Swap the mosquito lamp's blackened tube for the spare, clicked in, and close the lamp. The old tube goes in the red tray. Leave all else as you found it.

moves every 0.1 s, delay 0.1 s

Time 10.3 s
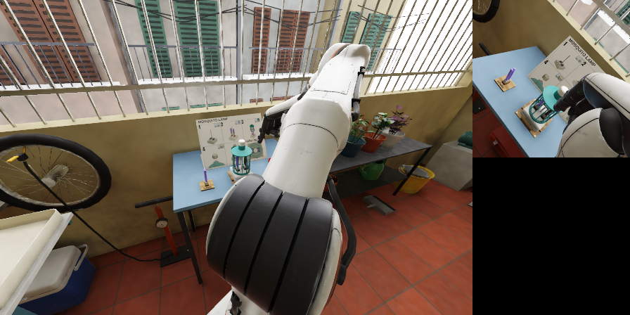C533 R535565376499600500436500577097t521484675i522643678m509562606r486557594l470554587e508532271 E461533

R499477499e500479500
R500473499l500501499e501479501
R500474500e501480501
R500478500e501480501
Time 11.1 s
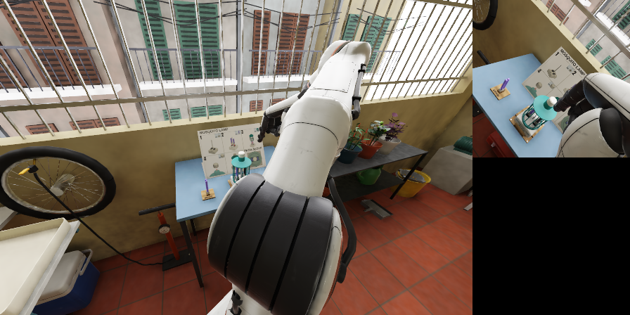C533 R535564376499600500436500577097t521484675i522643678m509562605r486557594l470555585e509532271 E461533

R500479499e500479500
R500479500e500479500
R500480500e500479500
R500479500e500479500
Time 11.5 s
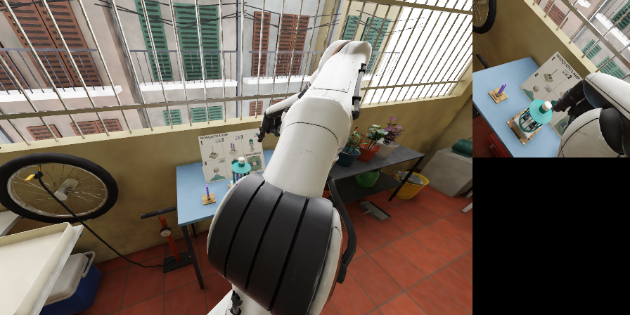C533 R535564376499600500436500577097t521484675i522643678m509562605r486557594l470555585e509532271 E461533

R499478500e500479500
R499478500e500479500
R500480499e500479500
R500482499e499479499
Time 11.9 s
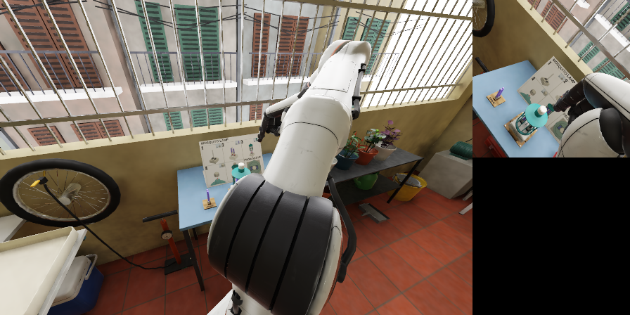C533 R535564376499600500436500577097t521484675i522643678m509562605r486557594l470555585e509532271 E461533

R499487500e499480498
R499492500e499488499
hold
hold
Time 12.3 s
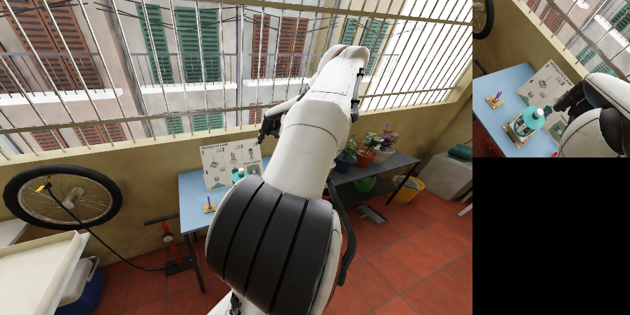C533 R535566376499600500436500577097t521484675i522643678m509562605r486557594l470555585e508532270 E461533

R500499500
hold
hold
B501497497
B502487488
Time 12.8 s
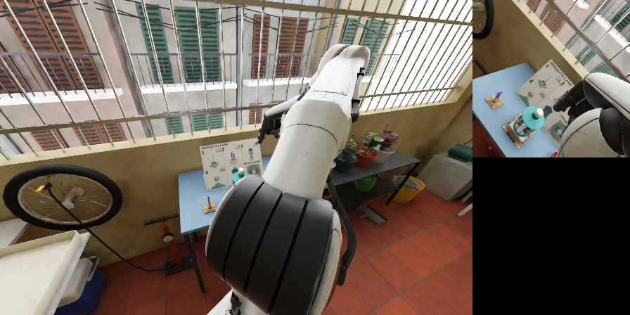C533 R535565376499600500436500577097t521484675i522643678m509562605r486557594l470555585e508532271 E461533

B504473475
B505460462
B506450452
B507443446
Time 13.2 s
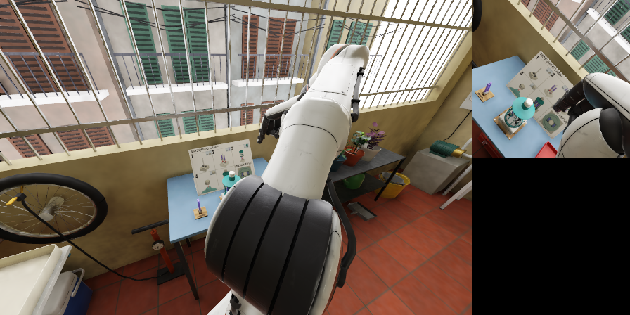C533 R535565376500600500436500577097t521484675i522643678m509562605r486557594l470555585e511532273 E461533

B507441443
B507441443
B507445447
B506451453
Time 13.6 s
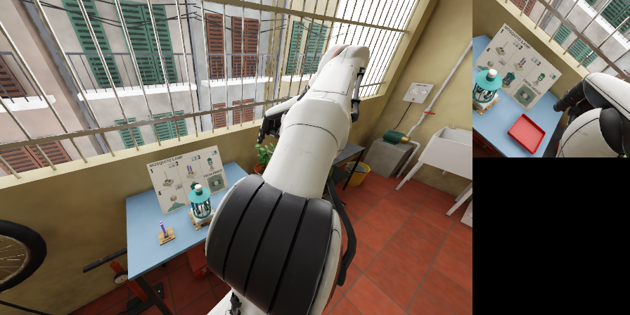C533 R535566376499600500436500577097t521484675i522643678m509562605r486557594l470555585e508532270 E461533

B505463464
B503476476
B502489489
hold
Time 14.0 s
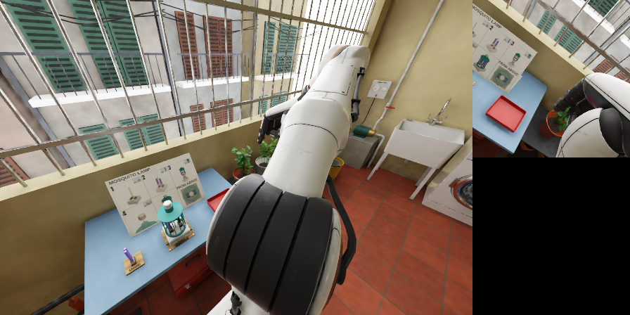C533 R535566376499600499436500577097t521484675i522643678m509562605r486557594l470555585e508532270 E461533

hold
hold
hold
R500500500
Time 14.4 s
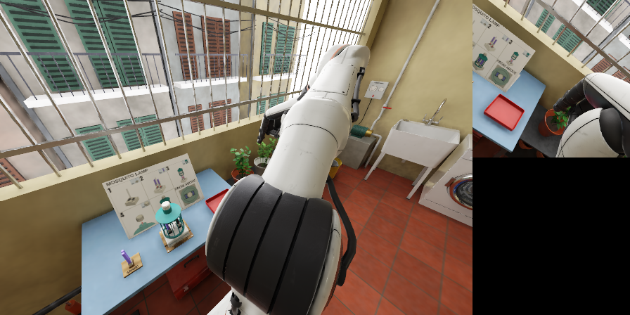C533 R535565376499600500436500577097t521484675i522643678m509562605r486557594l470555585e508532271 E461533

hold
hold
E507504
E529515
E561531
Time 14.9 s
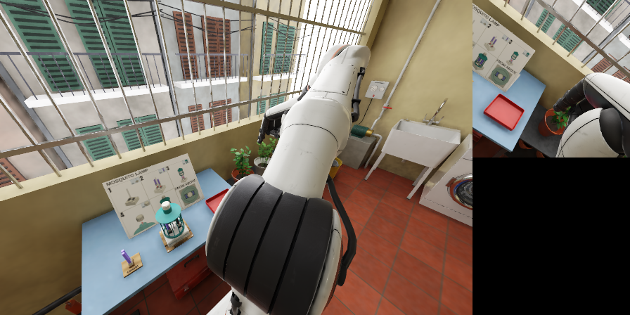C533 R536565376499600500437500577097t521484675i522643678m509562605r486557594l470555585e509532270 E461533

E589546
E601552
E591547
E562532
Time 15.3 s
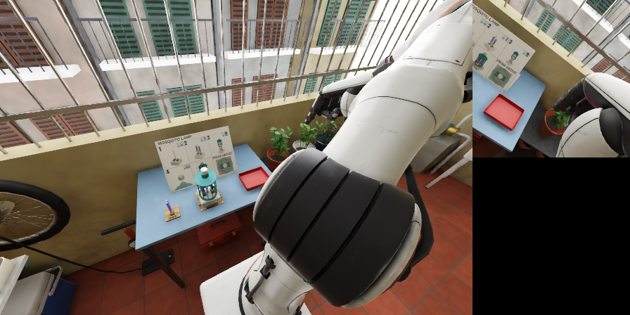C542 R580562359499600500464500593097t521484675i522643678m509562605r486557594l470555585e522528268 E479542

hold
hold
hold
hold
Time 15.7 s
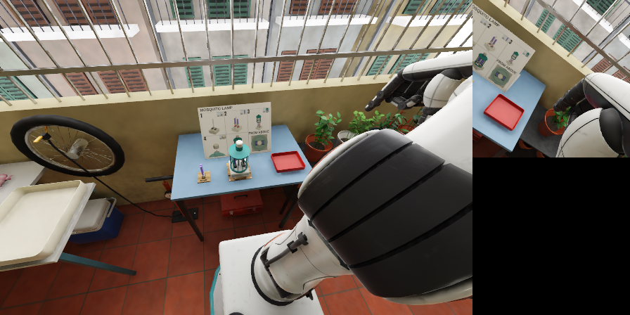C549 R606560341499600500484500599097t521484675i522643678m509562605r486557594l470555585e529526264 E491549

hold
hold
R495506508499500500500t500501500i499500500
R488513516497501501500t500507501i500495500
R481520525495501501500t500512501i500490500
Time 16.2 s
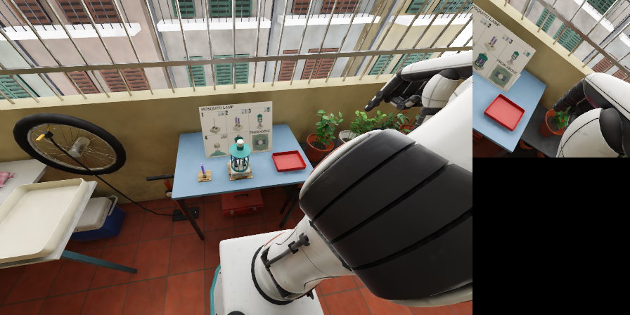C549 R605561343499600499485501599095t521485675i521642678m509562605r486557594l470555585e529526264 E491549

R474525532495501500500t500515501i500489500
R467530538495501499500t500513500i500490499
R461532540496501499500t500513500i500489500
R457531539497501498500t500513500i500489500
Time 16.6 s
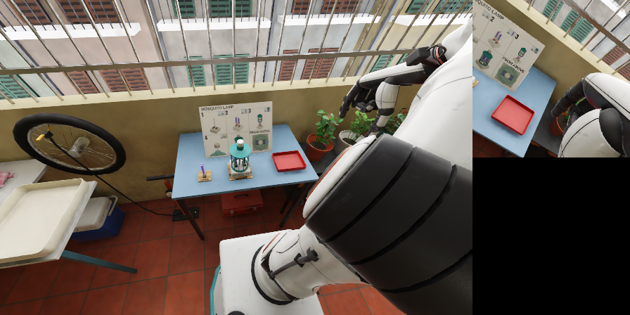C549 R593573357499599489486511599070t522503677i521627678m509562605r486557594l470555585e530526263 E491549

R453530537499501498500t500513500i500487500
R450528534501501498500t500511500i500488500
R448528531502500498500t500510500i500489500
R446526528t500509500i500495500
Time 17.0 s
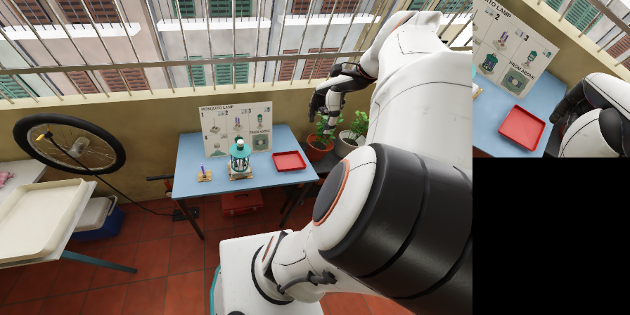C549 R573586372502599485488515598047t522519677i521612678m509562605r486557594l470555585e531526261 E491549

R444524525504499499500t500502500i500497500
R442523521505499499500t500502500
R441522518505498500500i500496500l500500499
R439520515506497501500t500508499i500491499m500500497r499501497l500500497
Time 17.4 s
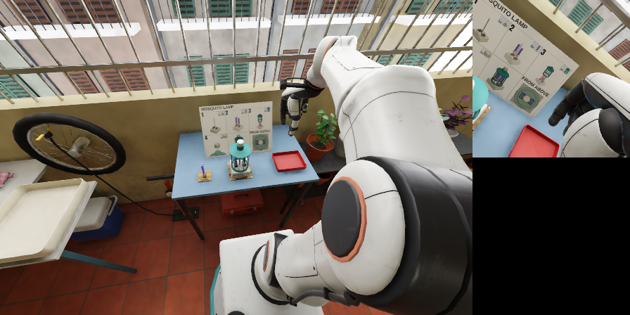C549 R549597383504599487487513598039t522524677i522608678m509562605r486557594l470555585e532526259 E491549

R439519511507497502500t500502500i499500500m500500501r499500500l501500500
R442517506507497503500i500503500m500500501r500500501l500500501
R448514503506497503500
R456511500505497503500
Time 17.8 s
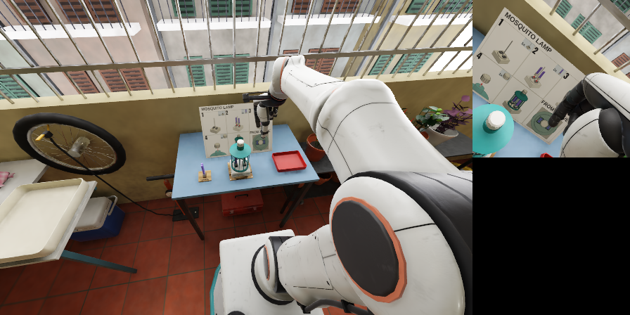C549 R523605388504600495483506598036t522527676i522606678m509562605r486557594l470555585e534526257 E491549

R464508499504498503500t500499500l501500500
R474506498503498503500
R483504498502498503500
R492502498
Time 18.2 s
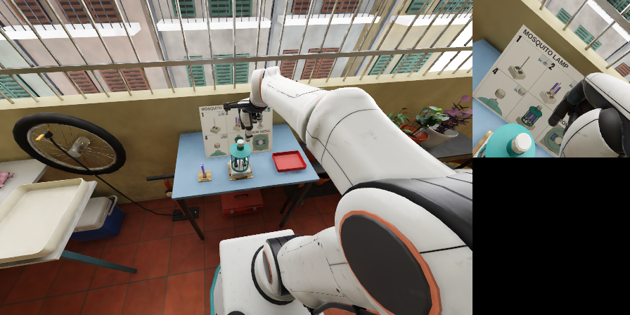C549 R509609388502600499479501598037t522526677i522607678m509562605r486557594l470555585e536526257 E491549

hold
R500499500
hold
R500499500500502500500t500503500i500498500
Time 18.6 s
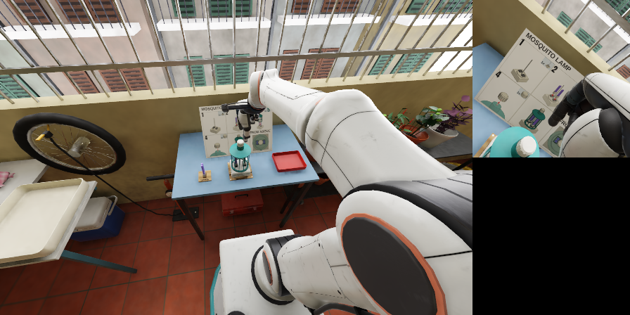C549 R507609388500600500479500598037t522526677i522607678m509562605r486557594l470555585e536526256 E491549

R499500498500509500500t500505500i500496500
R496501497500516501500t500505500i500496500
R495502498500521500500t500504500i500496500
R496502499500523500500
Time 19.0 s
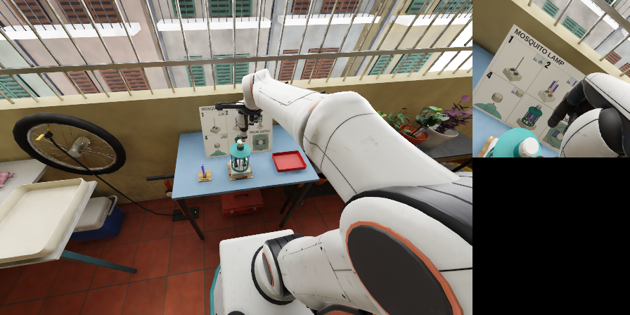C549 R506610387499600500496500600031t522531677i522604678m509562605r486557594l470555585e536527256 E491549

R496503499500524500500t499499500i499500500
R497503499500527499500t500502500i500498500
R497503499500532499500t501512498i501488498m500500497r500501497l500500497
R498504500500535499500t500501500i499497500m500500501r499500500l500500499
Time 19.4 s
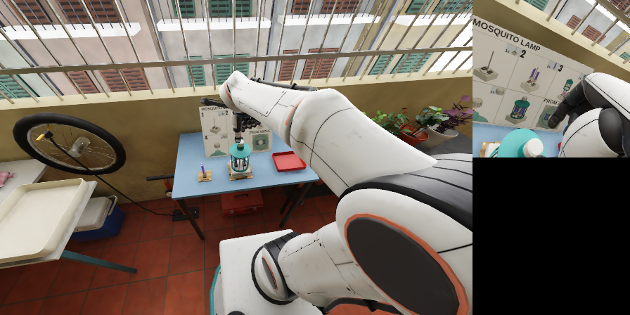C549 R505611387499600500542500591024t522535676i522599678m509562604r486557593l470555584e536526261 E491549

R499506500499539499500t500506499i500494499m500500499r500500499l500500499
R499508500499545499500t499494501i499505501m500500502r500500502l500500502
R499509500499550499500r500500501
R500510500498554499500
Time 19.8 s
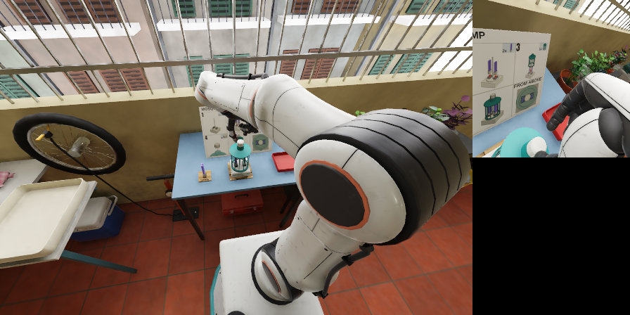C549 R504613387499600502584500554022t521536676i522598678m509561605r486557593l470555584e531526273 E491549

R501510500498555500500
R501511500498556500500
R501510500498556500500
R501510499498557500500
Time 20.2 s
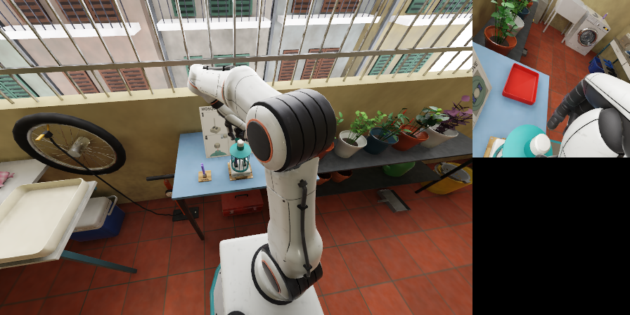C549 R504617386500600502596501473027t521533677i522600678m509561606r486557594l469555585e519532296 E491549

R501509499498557501500
R501508499498558502500
R502506499499555502500
R502503499499549502500
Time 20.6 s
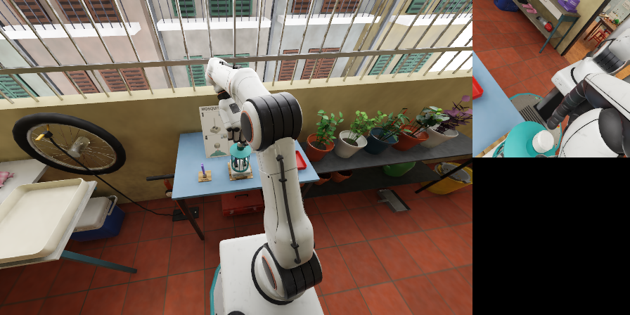C549 R504620386501600501542500409027t521533677i522600678m509561606r486557594l469555585e517543315 E491549

R501501499500543502500
R501501499500533502500
R501499499500517502500
hold
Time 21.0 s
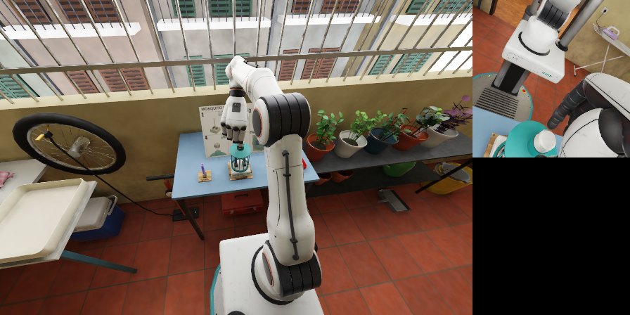C549 R504621386501600500487500401027t521533677i522600678m509561606r486557594l469556585e523545320 E491549

R500499499
hold
hold
hold
R502499498
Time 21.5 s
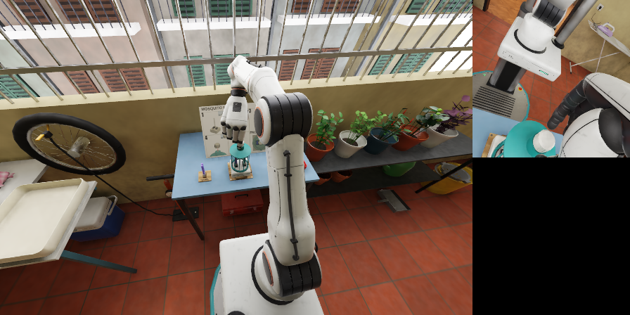C549 R504621386500600500486500401027t521533677i522600678m509561606r486557594l469556585e524545320 E491549

hold
hold
hold
R502499498t501506500i500495500
Rt500512500i500489500
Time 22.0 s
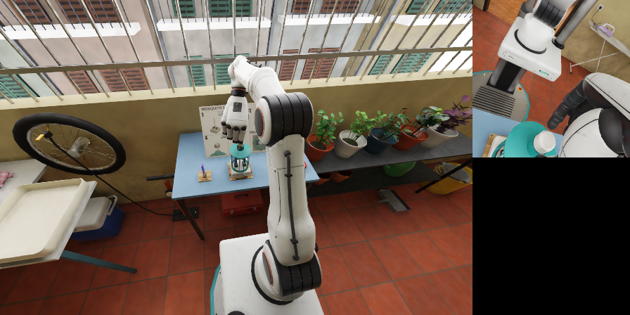C549 R505621386500600500486500401025t521534677i522599678m509561606r486557594l469555585e524544319 E491549

R502500499t500513500i500488500
R501500499t500502499i500497499
R501500499500499500500t501508497i501492497m500500497r500500497l501500498
R501499498500496500500t502517495i502484495m500499495r500500496l501501496
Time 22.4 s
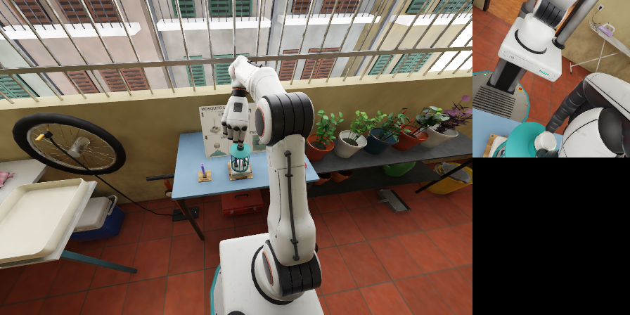C549 R505621386500600500486500401014t521541677i522592678m509561606r486557594l469555585e524544319 E491549

R500499499500488500500t502522494i503480494m500500495r500500496
R500499499500477500500m500500495r500500496l501501496
R500499499500464500500t502522493i504479493m500500495r500500496l501501497
R500500499500454499500i503479493m500500496r500501496l501501497
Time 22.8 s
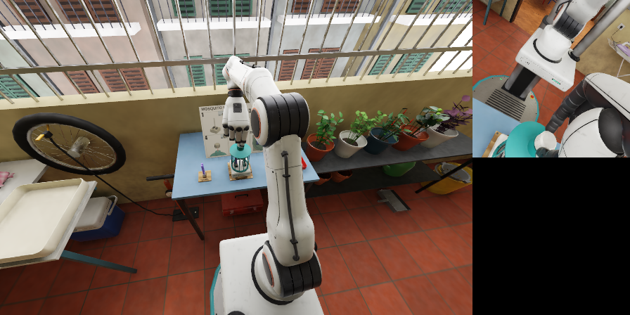C549 R505621386499600500512500401011t522543676i522590677m509562599r486557588l470557580e522545319 E491549

R500500499500447499500m500500496r500501496l500501497
R500499499500444499500m500500496r500501496l500501497
R500500498501444498500m500500496r500501496l500501497
R500500498501444499500m500501496r500501496l500501497
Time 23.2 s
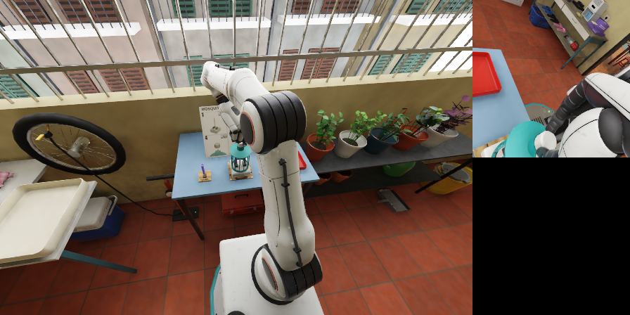C549 R505622386499600500579501439011t522543676i522590677m509562593r486558583l469558576e517540311 E491549

R500499499500444499500
R500499499501443499500t500522494m500502498r499502498l500501498
R500499498502445500500
R500500498501448500500
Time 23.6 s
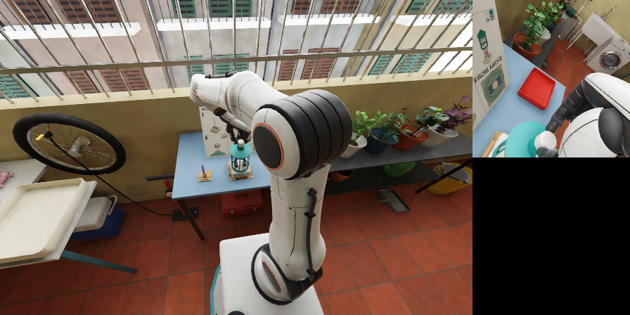C549 R505622386500600499598501520012t522544676i522590677m509563590r486560580l469560573e521531291 E491549

R500500498501450500500
R501500498501451501500
R501500498502454501500
R501500498502463501500
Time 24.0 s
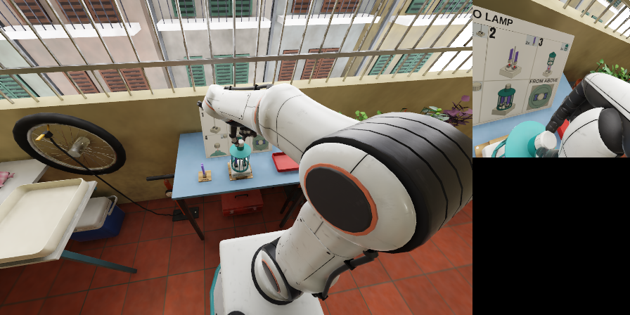C549 R504622386500600498557501582012t522543676i522590677m509564589r486560580l469560572e532526271 E491549

R501500498502470501500
R501500499501473501500
R501500499501475501500
R502500499501477501500
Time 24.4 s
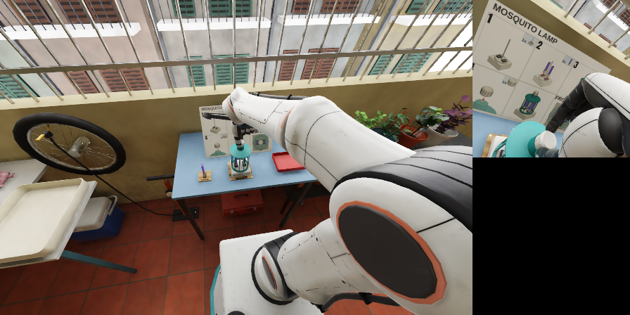C549 R504622386501600499514501599012t522544676i522590677m509564589r486560580l469560572e536526261 E491549

R502500500501479501500
R502500500501481501500
R502500500500481501500
R501500500500481501500
